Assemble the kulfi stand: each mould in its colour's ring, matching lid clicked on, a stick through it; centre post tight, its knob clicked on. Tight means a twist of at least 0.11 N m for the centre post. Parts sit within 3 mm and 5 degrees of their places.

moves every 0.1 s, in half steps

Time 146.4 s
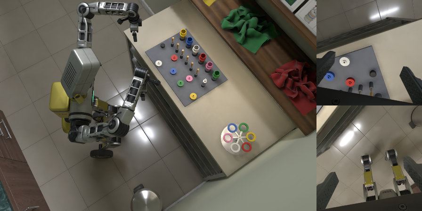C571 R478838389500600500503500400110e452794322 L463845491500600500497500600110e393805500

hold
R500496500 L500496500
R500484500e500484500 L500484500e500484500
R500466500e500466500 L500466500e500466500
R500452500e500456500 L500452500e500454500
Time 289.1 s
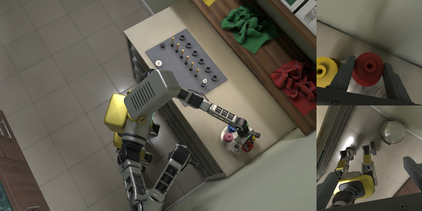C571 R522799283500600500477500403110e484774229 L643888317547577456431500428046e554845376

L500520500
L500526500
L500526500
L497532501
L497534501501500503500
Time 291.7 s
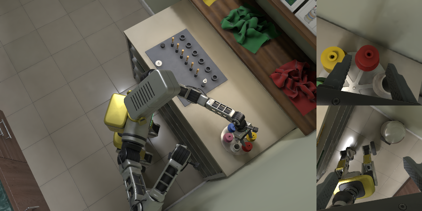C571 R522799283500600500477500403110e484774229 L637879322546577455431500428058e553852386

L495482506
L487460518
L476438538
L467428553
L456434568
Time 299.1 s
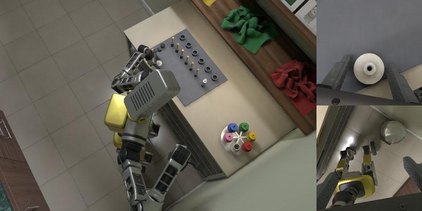C571 R522799283500600500477500403110e484774229 L502910471550587502502500400059e438868408

hold
hold
L501498498
L507486494
L517472488499502502500
L541466468500506500500e508506506
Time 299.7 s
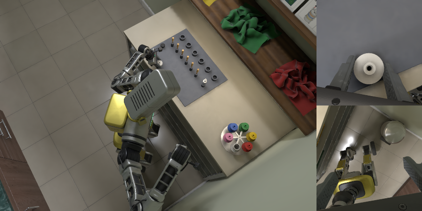C571 R522799283500600500477500403110e484774229 L504907470550587501502500400046e438867409

L566468446498512499500e517516506
L582470436498514499500
L585472433500514500500
L585472433500514500500
L585470433500514500500
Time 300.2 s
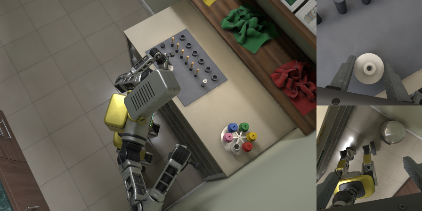C571 R522799283500600500477500403110e484774229 L525899454549587495490500400046e444872413

L588470432500514500500e553528533
L585472433498514499500
L585472433498512499500
L585470433501512498500
L585470433501514498500
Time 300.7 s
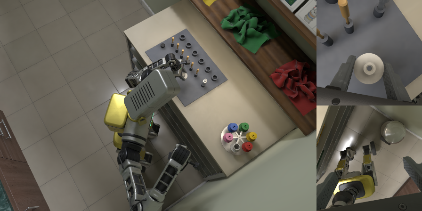C571 R522799283500600500477500403110e484774229 L548892436549587489479500402046e461878423

L585472433500514500500
L583472432498514499500e594500554
L580474429498514499500e594490554
L577478423498514499500e593478551
L575480417498514499500e597480533
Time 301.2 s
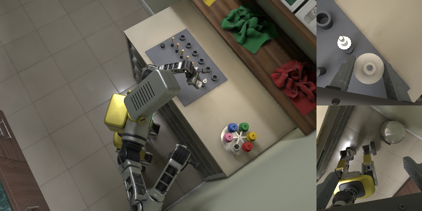C571 R522799283500600500477500403110e484774229 L570885417547587483466500406046e486877437

L570486413498514499500e600490508
L567488410498514499500e599486499
L562492407499514497500e593482494
L557494403498514499500e588488474
L554498399498514499500e583498452
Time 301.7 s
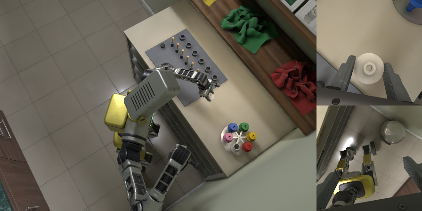C571 R522799283500600500477500403110e484774229 L588882393544587478455500411046e512873437

L553498397498514499500e576498442
L553500397498514499500e575488450
L553500397498514499500e572484447
L551500398498514499500e564488432
L550498395498514499500
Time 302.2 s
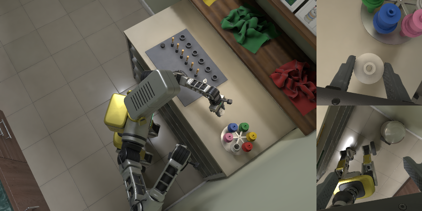C571 R522799283500600500477500403110e484774229 L602882366541587473444500417046e532870422

L551498396498514499500
L551500396498514499500
L551500396498514499500
L549500397498514499500
L540498411498514499500
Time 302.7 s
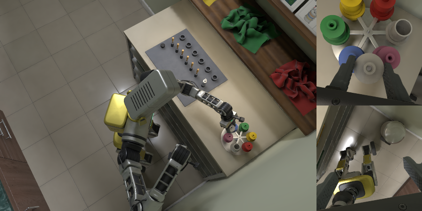C571 R522799283500600500477500403110e484774229 L617882340538587468435501424046e546863401

L531500431498510499500e528466453
L518500455496506498500e518476475
L509500475
L503500488
L501500494500502500500
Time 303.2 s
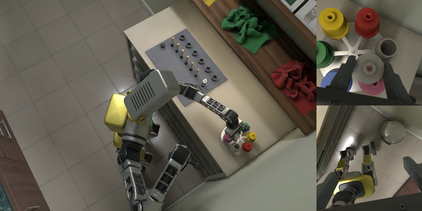C571 R522799283500600500477500403110e484774229 L622882330537586466431500427046e550857394

hold
hold
L503504479
L506510459
L509514441
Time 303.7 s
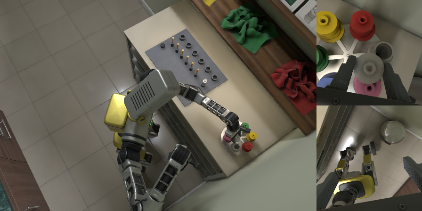C571 R522799283500600500477500403110e484774229 L622883325536587466431500428046e551856390

L512518435499500502500e510472454
L509520451e510476469
L504522476
L501522492498500499500
L499520497
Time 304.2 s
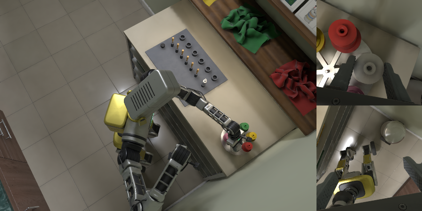C571 R522799283500600500477500403110e484774229 L624888315536587465431500428046e552852383

L500522500
L500524500
L500524500
L497532501
L497534501
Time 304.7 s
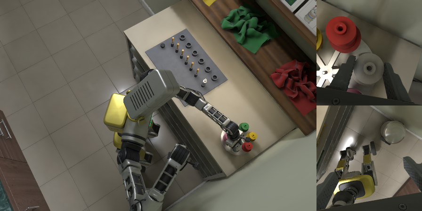C571 R521799283500600500477500403110e484774229 L624891315537586464431500428046e552854383

hold
hold
L497516501
L497504501
L497500501
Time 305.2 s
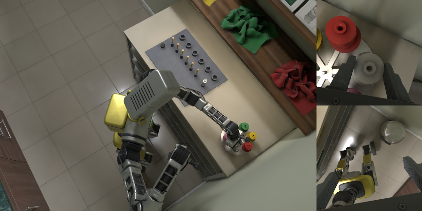C571 R522799283500600500477500403110e484774229 L624891315537586464431500428046e552854383

L498500499501500503512
hold
L500500500
hold
L499496502
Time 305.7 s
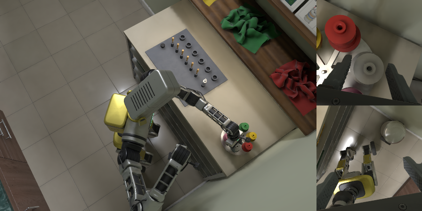C571 R522799283500600500477500403110e484774229 L624891315536586465431499428058e552853383

L496482505
L491468511
L484460526504498502500
L476462544505496504495
L465470568506494507500
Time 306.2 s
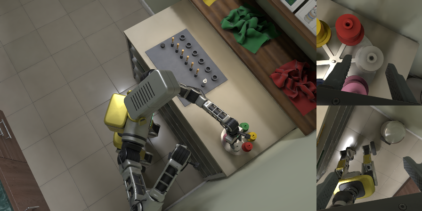C571 R522799283500600500477500403110e484774229 L621883320535587467432500427056e553854389

L456478588508492510494e489522563
L452480597510492511500
L451482599510492511500
L450486600511492509500e490498585
L450490600509492509494e486494590
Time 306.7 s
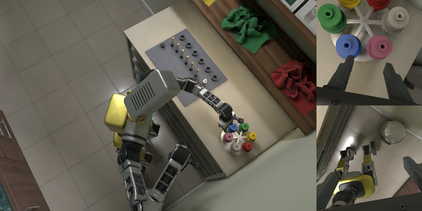C571 R522799283500600500477500403110e484774229 L608878345530592477437501422050e549857408

L452492601504492506500e473502589
L453494599501490503497
L453496599499490497500
L454496598497490497500
L454498598497490497500
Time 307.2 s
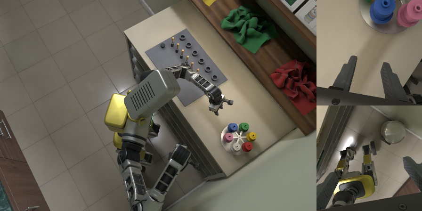C571 R522799283500600500477500403110e484774229 L595876372532593480445501417041e538858433

L454500598497490497495
L454500598497492497500e415476591
L454500598497492497497e408464588
L457500590497492497500e407456579
L462498579499492497500e415476552
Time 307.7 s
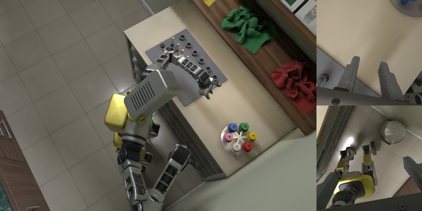C571 R522799283500600500477500403110e484774229 L582875397537590480452500412033e514850457

L463498578499492497497e411510523
L460500583497490497500e401532506
L457500590498490495500
L455500596500492496500
L454504598499492497500
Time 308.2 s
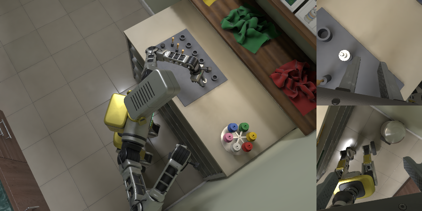C571 R522799283500600500477500403110e484774229 L571874420543588481458501409030e488856458

L457512595496492494500
L459520591492492488500
L463524586490492478500
L466522579488492473500
L470520567490492474500
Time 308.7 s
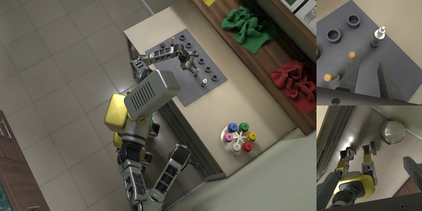C571 R522799283500600500477500403110e484774229 L560878443558579478465500406030e465866445

L476516553494494480500
L487512534495496487500
L494506517
hold
hold
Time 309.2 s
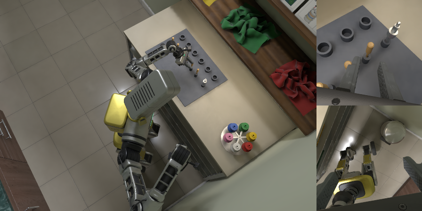C571 R522799283500600500477500403110e484774229 L557881452567571477468500405030e459869438

L500502500
hold
L503504499
L513510495
L524518491
L534526487
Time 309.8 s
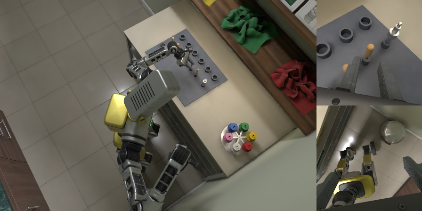C571 R522799283500600500477500403110e484774229 L559883451566571477468500405030e461870438

L538528484501498498500
L536526488
L531524490
L521520492
L513514495
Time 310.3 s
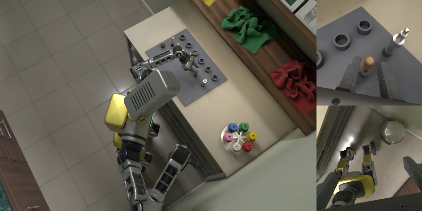C571 R522799283500600500477500403110e484774229 L568890448567571478468500405030e466872438

L505506498
hold
L500500500500500500470
L500500500
hold
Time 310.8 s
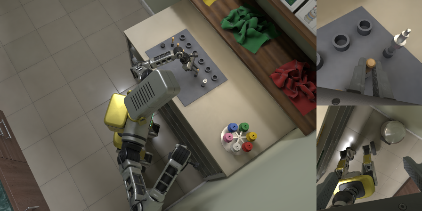C571 R522799283500600500477500403110e484774229 L569891447567571478468500405012e466873438

hold
L500498500
L500482500
L500462500
L500438500e515490520
L501420498
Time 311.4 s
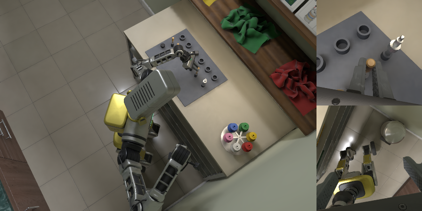C571 R522799283500600500477500403110e484774229 L569883447567571478468500405012e468871440

L507420475500504500500
L515432447500506500500
L525448421498508499500
L528462403498510499500
L534472397500510500500
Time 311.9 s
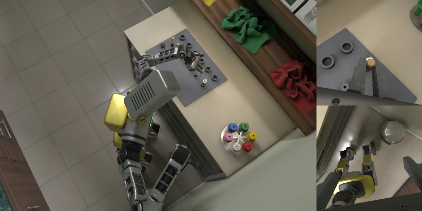C571 R522799283500600500477500403110e484774229 L574866432566571474463500407012e477868448

L536476396500510500500
L541480395498510499500
L547484396499510497500
L551490398499510497500
L552494399498512499500e599480499
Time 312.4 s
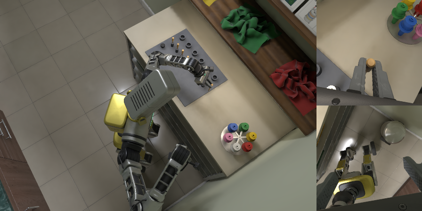C571 R522799283500600500477500403110e484774229 L585862404564570468455500411012e499861454

L556496400498512499500e601488480
L558498401498512499500e601498460
L560498402498510499500e594510442
L560500402498510499500e588516428
L560498400499512497500
